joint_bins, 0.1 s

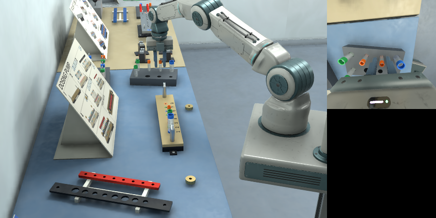R joints 31 65 -16 48 15 69 -155, 612 -427 67, -1 -1 -100, -93 -37 1, 25. Torso joints 501. Base. Camera 64 1327 844, 26 -84 -48, -96 -29 -1

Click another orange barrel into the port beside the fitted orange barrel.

128 128 128 128 128 128 128 1 128 128 128 128
